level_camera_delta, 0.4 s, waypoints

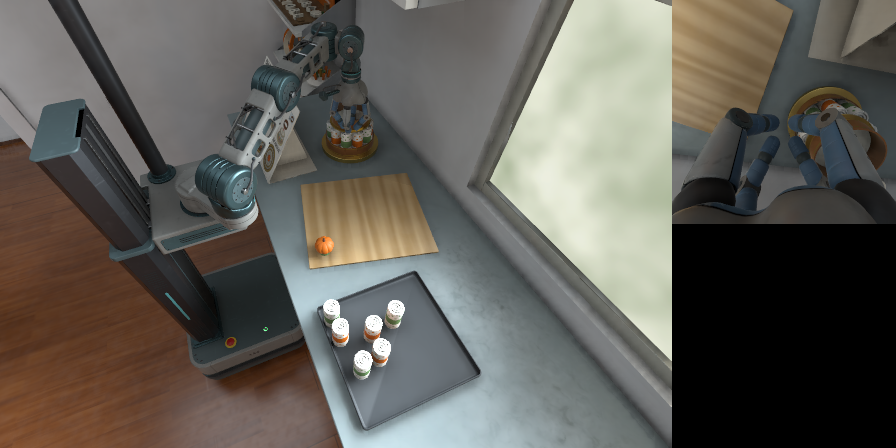R 35 661 959, 0 100 1, 24 0 97, 25, tips 0 -22 157, 21 0 157, 0 22 157, -21 0 158. Base. Camera 1683, -1 78 63, 100 2 0

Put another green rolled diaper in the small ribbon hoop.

R516502463499502500499t500499500i500500500m500500500r500500500 B500500500
